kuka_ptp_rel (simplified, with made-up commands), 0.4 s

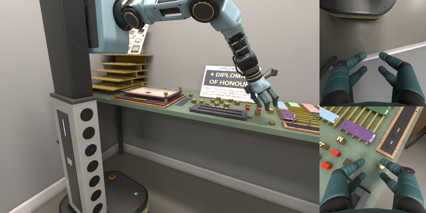R joints 43 94 -79 84 -121 33 -23, 401 -687 884, 37 -43 -82, -76 -65 -1, 32, tips 18 -24 131, 19 24 131, -19 24 131, -19 -24 131. L joints -15 34 -68 43 41 -12 32, -37 360 481, -19 0 -98, -98 0 19, 26, tips 18 21 131, 19 -21 131, -19 -21 131, -19 21 131. Torso joints 749. Base. Camera -436 -742 1074, 76 59 -29, 62 -79 2

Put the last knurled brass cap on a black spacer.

R: PTP_REL {A1 -1.41, A2 -3.57, A3 -0.47, A4 -8.55, A5 7.23, A6 -3.93, A7 -8.20}
L: PTP_REL {A1 0.05, A2 -0.04, A3 -0.10, A4 -0.11, A5 0.15, A6 0.08, A7 -0.09}
L: GRIP(25.8)
